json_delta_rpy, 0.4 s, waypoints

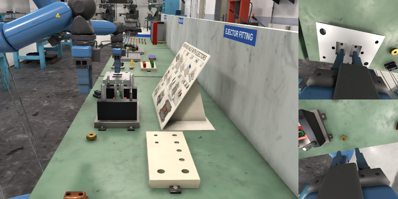R 441 -223 182, 0 0 -100, 0 -100 0, 44. L 484 498 83, 0 0 -100, 0 -100 0, 29. Base. Camera 588 -1006 398, 5 95 -31, 100 -4 2

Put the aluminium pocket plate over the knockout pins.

{"right": {"position": {"x": 0.2, "y": 0.3, "z": 0.6}, "rotation": {"roll": 0.1, "pitch": 0.2, "yaw": 0.0}}, "left": {"position": {"x": -2.0, "y": 0.1, "z": -28.0}}, "base": {"forward": 0.1, "left": -0.2, "turn_left": 0.0}}
